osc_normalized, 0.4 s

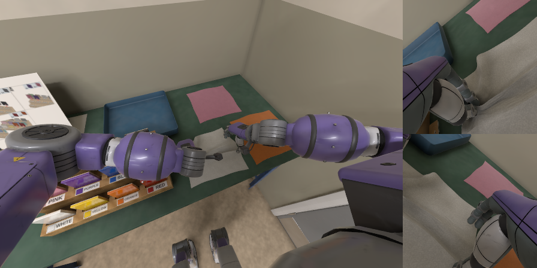R 399 -227 43, 1 0 -100, 98 22 1, 68, tips 15 5 124, 21 88 126, 4 88 125, -12 89 121. L 394 -39 16, 1 0 -100, -100 -9 -1, 0, tips 13 -40 123, 22 -51 126, 3 -51 126, -12 -47 122. Base. Head -15 55. Camera 140 -19 542, 56 -15 -82, -26 -97 0

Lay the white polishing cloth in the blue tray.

[-0.002, 0.005, -0.036, 0.000, 0.000, 0.000, -0.43, 0.000, 0.000, 0.000, 0.000, 0.000, 0.000, 0.000, 0.000, 0.000, 0.000, 0.000, 0.000, 0.000, 0.000, 0.000, 0.000, 0.000, 0.000, 1.00, 0.000, 0.000, 0.000, 0.000, 0.000, 0.000, 0.000, 0.000, 0.000, 0.000, 0.000, 0.000, 0.000, 0.000, 0.000, 0.000, 0.000]
